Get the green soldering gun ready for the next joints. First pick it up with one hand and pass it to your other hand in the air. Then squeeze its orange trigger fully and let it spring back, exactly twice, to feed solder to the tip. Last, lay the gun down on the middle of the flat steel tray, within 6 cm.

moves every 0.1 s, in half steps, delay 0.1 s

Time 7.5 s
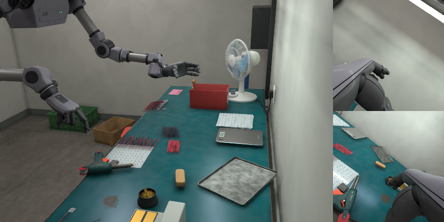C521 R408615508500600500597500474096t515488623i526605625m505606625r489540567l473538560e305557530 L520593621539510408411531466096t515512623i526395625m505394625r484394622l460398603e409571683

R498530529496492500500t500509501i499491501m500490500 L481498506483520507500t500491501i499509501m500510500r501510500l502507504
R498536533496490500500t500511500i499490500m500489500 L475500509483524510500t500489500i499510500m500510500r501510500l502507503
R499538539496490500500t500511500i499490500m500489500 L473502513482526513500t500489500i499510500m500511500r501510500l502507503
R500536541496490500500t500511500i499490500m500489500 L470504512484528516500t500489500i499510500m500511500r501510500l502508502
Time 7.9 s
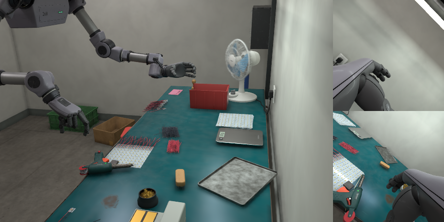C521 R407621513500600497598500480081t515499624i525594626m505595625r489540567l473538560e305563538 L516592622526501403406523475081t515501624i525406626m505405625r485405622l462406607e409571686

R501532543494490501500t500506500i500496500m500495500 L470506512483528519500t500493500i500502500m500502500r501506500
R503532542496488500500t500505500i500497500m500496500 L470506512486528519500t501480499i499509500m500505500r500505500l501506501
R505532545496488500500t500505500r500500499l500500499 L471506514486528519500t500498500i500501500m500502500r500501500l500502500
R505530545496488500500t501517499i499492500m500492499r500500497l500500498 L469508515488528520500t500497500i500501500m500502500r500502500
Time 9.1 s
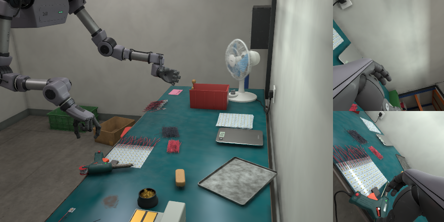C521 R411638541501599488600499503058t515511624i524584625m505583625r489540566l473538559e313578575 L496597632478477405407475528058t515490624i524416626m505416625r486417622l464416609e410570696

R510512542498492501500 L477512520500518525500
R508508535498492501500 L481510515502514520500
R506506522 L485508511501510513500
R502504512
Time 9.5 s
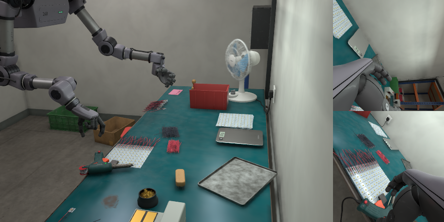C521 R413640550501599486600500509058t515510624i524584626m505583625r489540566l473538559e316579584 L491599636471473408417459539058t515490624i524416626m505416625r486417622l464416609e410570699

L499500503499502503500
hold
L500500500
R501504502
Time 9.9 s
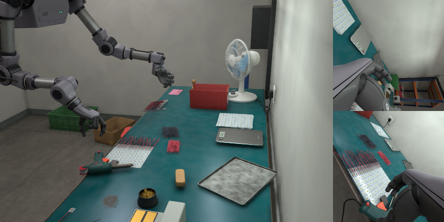C521 R413641551501599486599500510058t515510624i524584626m505583625r489540566l473538559e317579586 L490600637469471409420456541058t515490624i524416626m505416625r486417622l464416609e410570699

R505526502500498500500
R509552504
R512574505
R513584507
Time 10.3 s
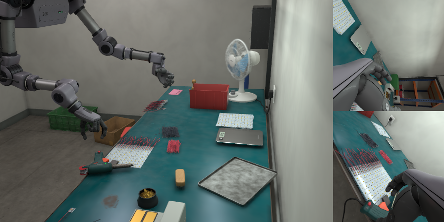C521 R414646551501599486599501511058t515510624i524584626m505583625r489540566l473538559e319580586 L490600637469472409420456541058t515490624i524416626m505416625r486417622l464416609e410570699

R510584506
R506576503
R503562501
R500544500
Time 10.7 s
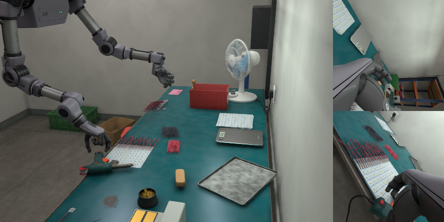C521 R416663552501599486599501511058t515510624i524584626m505583625r489540566l473538559e326581586 L490600637469472409420456541058t515490624i524416626m505416625r486417622l464416609e410570699

R500522500
hold
R500500500
hold
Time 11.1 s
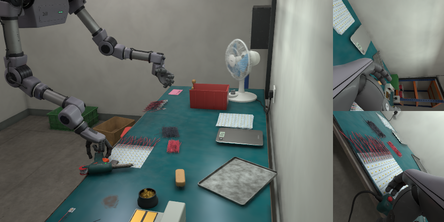C521 R416669552501599486599500511058t515510624i524584626m505583625r489540566l473538559e329582585 L490600637469472409420456541058t515490624i524416626m505416625r486417622l464416609e410570699

Rt500502500i500498500m500498500
Rt500505500i500495500m500495500
Rt500505500m500495500
Rt500505500i500495500m500495500
Rt500504500i500495500m500495500
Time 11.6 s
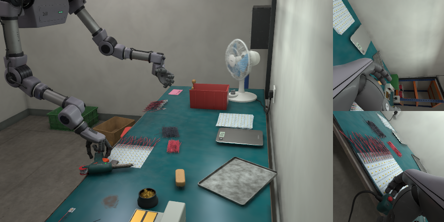C521 R416669553501599486599500511050t515514624i523580626m505579625r489540566l473538559e329582585 L490600637469472409420456541058t515490624i524416626m505416625r486417622l464416609e410570699

Rt500504500i500495500m500495500
Rt500504500i500495500m500495500
Rt500504500i499495500m500495500
Rt500504500i499494500m500495500
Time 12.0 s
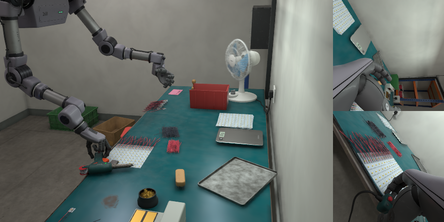C521 R416669553501599486599500511040t515519624i523574626m505573625r489540566l473538559e329582585 L490600637469472409420456541058t515490624i524416626m505416625r486417622l464416609e410570699

Rt500504500i500499500m500495500
Rt500499500m500495500
Rt501515497i499491498m500493498r500500499l500500499
Rt502531490i499482495m500486494r500500497l500500497
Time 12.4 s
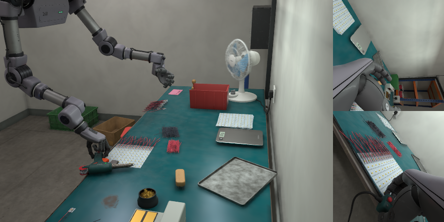C521 R416669553501599486599500511035t515520625i523571626m505569626r489540566l473538559e329582585 L490600637469472409420456541058t515490624i524416626m505416625r486417622l464416609e410570699

Rt504543482i498478493m500481491
Rm500481491r500500497l500500497
Rt505542482i498477493m500480491r500500497l500500498
Ri498477492r500500497l500500498
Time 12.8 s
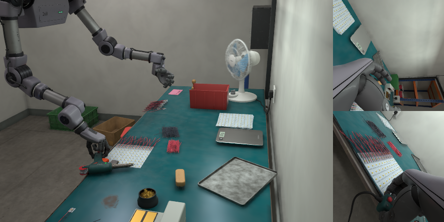C521 R416669553501599486599500511030t515523624i522569625m505568625r489540563l473538556e329582585 L489600637469472409420456541058t515490624i524416626m505416625r486417622l464416609e410570699

Rr500500497l500500498
hold
Rr500501497l500501498
hold
R502498499
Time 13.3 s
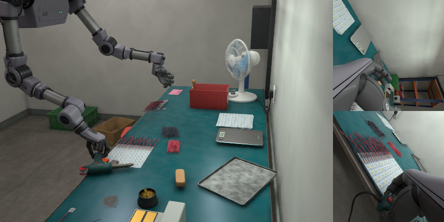C521 R416669553501599486599500511030t515523624i522569625m505568625r489540559l473538553e329582585 L490600637469472409420456541058t515490624i524416626m505416625r486417622l464416609e410570699

R503492496506500499500r500501499l500501498
R501484493514500501500
R500476488522500502500
R503470485527500503500r500501499l500501500
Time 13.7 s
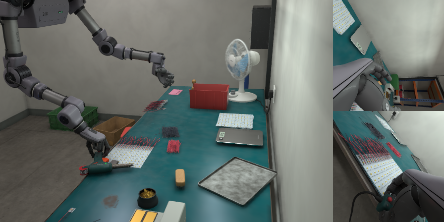C521 R416668552501600491599500511030t515523624i522569625m505568625r488542557l472539551e328582583 L490600637469472409420456541058t515490624i524416626m505416625r486417622l464416609e410570699

R504464482534500504500
R504460479539498504500
R503460477540498505500
R503462473540500505500
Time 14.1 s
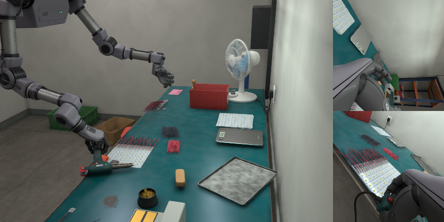C521 R417661550499599513599500511030t515523624i522569625m505568625r488543556l472540551e327581571 L490600637469472409420456541058t515490624i524416626m505416625r486417622l464416609e410570699

R505464472540500505500
R503466469541500504500
R504468466541500504500
R503470464539500504500
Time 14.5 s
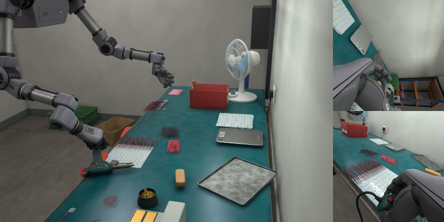C521 R417654546495592539599500512030t514523624i522569625m505568625r488543556l472540551e330578555 L490600637469472409420456541058t515490624i524416626m505416625r486417622l464416609e410570699

R504472463539500504500
R504472461540500505500t507542482m500479490
R507460459540500505500
R508444461539500504500
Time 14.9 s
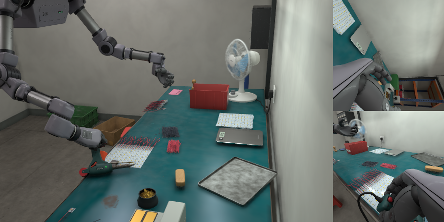C521 R418648539492577563599500512030t514523624i522569625m505568625r488543556l472540551e338573542 L489600637469472409420456541058t515490624i524416626m505416625r486417622l464416609e410570699

R513426481535498497500
R518418508531494490500
R528438551522490478500
R535466583513488470500
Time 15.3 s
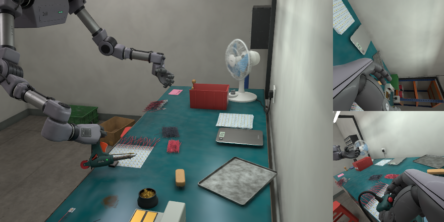C521 R420633536492559580599495513030t515523624i522569625m505568625r488543556l472540551e344568534 L489600637469472409420456541058t515490624i524416626m505416625r486417622l464416609e410570699

R537482603508490466500
R537482607507492464500
R535480604506494462500
R534474602505496460500
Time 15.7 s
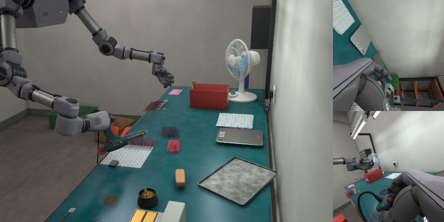C521 R428627555499554584594472519030t515523624i522569625m505568625r488543556l472540551e344572542 L489600637469472409420456541058t515490624i524416626m505416625r486417622l464416609e410570699

R531470600506498462500
R530464598508500461500 L499500498
R529460592506502462500 L497498490
R528454590506504462500 L494496481
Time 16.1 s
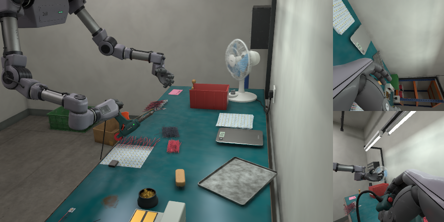C521 R435621576512549586582447519030t516523624i522569625m505567625r488543556l472540551e343577554 L489600637469472409420456541058t515490624i524416626m505416625r486417622l464416609e410570699

R526448587506506462500 L487494468
R525444585508506461500 L485492460
R523440577509508463500 L480492452
R524436571507512464500 L482490448
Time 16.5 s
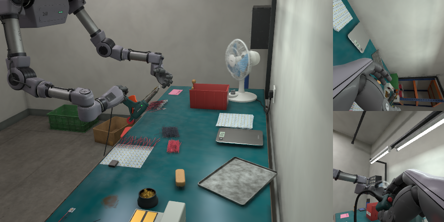C521 R441611595527540588566426514030t517523624i522569625m505567625r488543556l472540551e342581566 L487599631469472409420456541058t515490624i524416626m505416625r486417622l464416609e406572697

R521436566506512467500 L481490449
R519440558507512468500 L483490454
R513450543506510474500 L486494462
R508466527504508482500t502542481m500481491 L490496474
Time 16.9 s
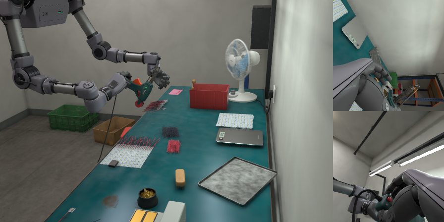C521 R446598608542527587547412505030t518523624i522569625m505566625r488543556l472540551e342582578 L483597621469472409420456541058t515490624i524416626m505416625r486417622l464416609e401575691

R505480513 L495498487
hold
R501498502501500497500
Rt501542481
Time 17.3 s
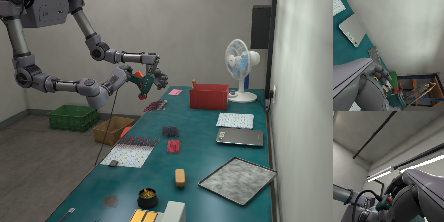C521 R447593612547523585541409502030t518523624i522569625m505566625r488543556l472540551e342582582 L482596618469472409420456541058t515490624i524416626m505416625r486417622l464416609e400575689

R500500500
hold
hold
hold
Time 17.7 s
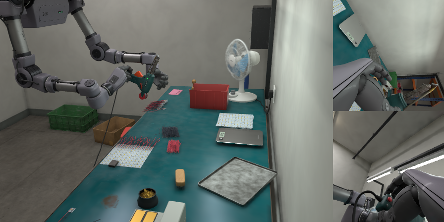C521 R447593612547522585540408501030t517523624i522569625m505566625r488543556l472540551e342582582 L482596618469472409420456541058t515490624i524416626m505416625r486417622l464416609e400575689

hold
L490500478504500503500
L481500458506500506500
L475498443505500509500
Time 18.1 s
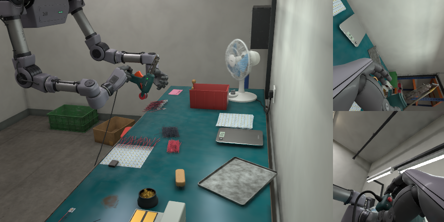C521 R447593612547522586540408501030t517523624i522569625m505566625r488543556l472540551e342582581 L481596617469472409420456540058t515490624i524416626m505416625r486417622l464416609e399576688

Rt501542482i498478493 L478496444504500507500
L482494452
L488496466
L494496481
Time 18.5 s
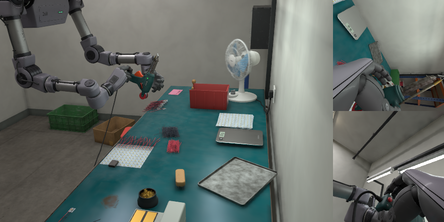C521 R447593612547522585540408501030t516523624i522569625m505567625r488543556l472540551e342582581 L477596606471474408422451539058t515490624i524416626m505416625r486417622l464416609e393577680

R500498500
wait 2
Lt500498500m500502500r500502500l500502500
Lt500495500i500504500m500505500r500505500l501505500
Lm500505500l501505500
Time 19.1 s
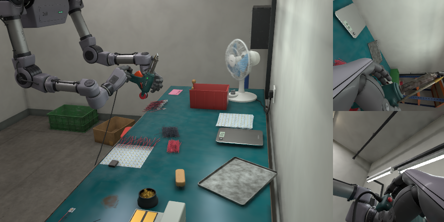C521 R447593612547522585540408501030t515523624i522569625m505567625r488543556l472540551e342582581 L476595603471474408422451539058t515490624i524416626m505417625r486417622l464416609e393577678

Lt499500500i500504500m500505500r500505500l501505500
Lt500501500i500505500m500505500r500505500l501505500
Li499505500m500505500r500505500l500501500
Li499506500m500505500r500502500l500499500
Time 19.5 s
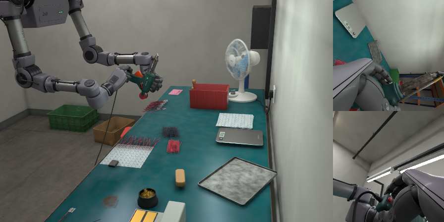C521 R447593612547522585540408501030t516523624i522569625m505567625r488543556l472540551e342582581 L476595603471474408422451539052t515489624i523422626m505423625r487423622l465422609e393577678

Li499506500m500505500r500499500
Li499507500m500501500
Li499507500
Li499507499m500500499
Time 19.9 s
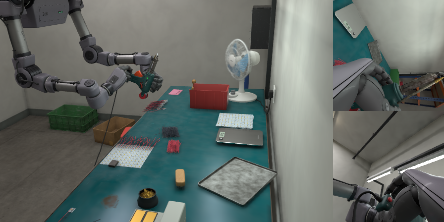C521 R447593612547522585540408501030t515523624i522569625m505567625r488543556l472540551e342582581 L476595603471474408422451539047t515490624i523429626m505426626r487423622l465421609e393577678

Lt501483498i499509497m500506498r500502499l500501500
Lt502466493i499517494m500511497r500504499l500502500
Lt504454486i498523491m500514496r500506499l500503500
Lt503456486
Lt503455486i498525492m500515496l500503500
Lr500506499l500503500
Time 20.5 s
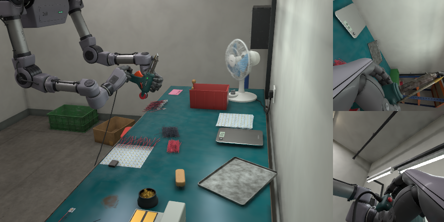C521 R447593612547522585540408501030t516523624i522569625m505567625r488543556l472540551e342582581 L476595603471474408422451539042t516486624i522432625m505427625r487425621l466423609e393577678

Li498525491l500503500
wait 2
R503500501t500523494i499489497m500490496
R504498500t501500500i500499500m500499500
Rt500499500i500501500m500501500
R505498497
Rt499502499i500502500m500502500
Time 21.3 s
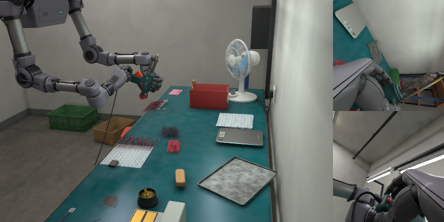C521 R448593612547522586540408501034t517519625i522569625m505567625r488543556l472540551e342582581 L476595603471474408422451539042t516486624i522432626m505428626r487425621l466423609e393577678

R504498500t499502499i500502500m500502500
R504496500t499499499i500505500m500505500
R506496499t498497500i501508500m500508500r500498505l500499504
R508498498t498495500i501510500m500510500r500499505
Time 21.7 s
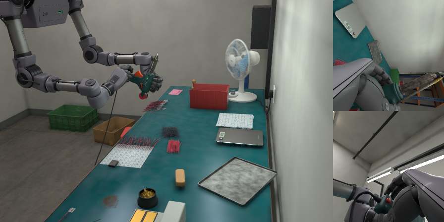C521 R448592612547522585540408502040t516516624i523572625m505570625r488543556l472540551e343582581 L476595603471474408422451539042t516486624i522432626m505428626r487425621l466423609e393577678

R508498498t498493500i501511500m500511500r500499505l500499504
R508498498t499491500i501511500m500511500r500499505l500499504
R510498497t499489500i501511500m500511500r500499505l500499504
R511498496t500488499i501510500m500510500l500499503
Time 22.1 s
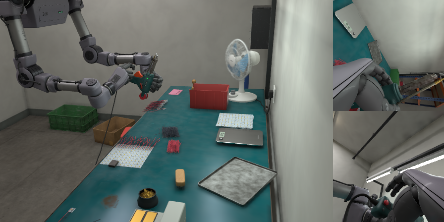C521 R450592612547522585540408502062t515507624i524585625m505583625r489541562l473539556e344582581 L476596603470474408422451539042t514487624i522432626m505428626r487425621l466423609e393577678

R515500494t501495500i501505500
R518502492t501500500i500501500
R522506490
R525508491t500502500
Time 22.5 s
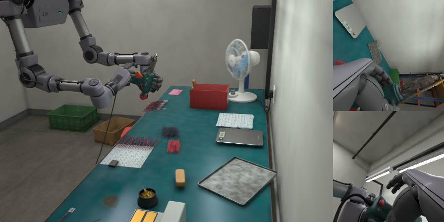C521 R453592610547522585540408502080t515498624i525594626m505593625r489540566l473538559e347581580 L476596603471474408422451539042t514487624i522433625m505428626r487425621l466423609e393577678

R526512490 Lt506455485i498523492l499503500
R522512490 Ll499503500
R516512491 Ll499503500
R509508495 Ll499504500
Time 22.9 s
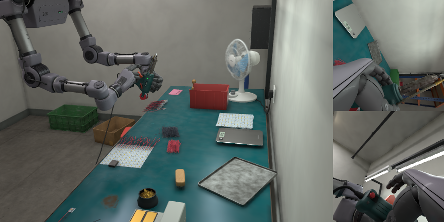C521 R458594608547522585539408501078t515500624i525594625m505593625r489540566l473538559e353581577 L476595603471474408422451539042t514487624i522433625m505428626r487425621l466422609e393577678

Lt507455485l499504500
Ll499504500
Ll499504500
Ll499504500
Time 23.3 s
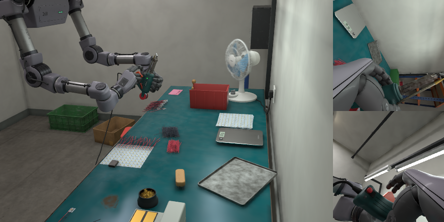C521 R459595608547522585539408502078t515500624i525594625m505593625r489540566l473538559e355580576 L476595603471474408422451539042t515486624i522432626m505428626r487425621l466423609e393577678

Rt500503500i500499500m500498500 Li498524491l499504500
Rt500507500i500495500m500495500 Ll499504500
Ll499504500
Rt500506500i500495500m500495500 Ll499503500
Rt500506500i500495500m500495500 Ll499503500
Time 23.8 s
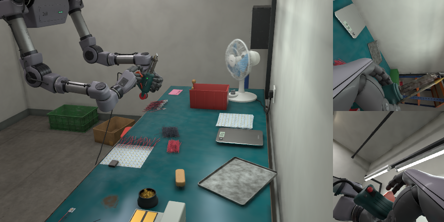C521 R459595608547522585540408502068t515506624i524589625m505588625r489540566l473538559e355580576 L476595603471474408422451539042t515486624i522432626m505428626r487425621l466424609e393577678

Rt500506500i500495500m500495500 Ll499503500
Rt500505500i500495500m500495500 Ll499503500
Rt500500501i500495500m500495500 Ll499503500
Rt500499500i500495500m500499500 Ll498503501
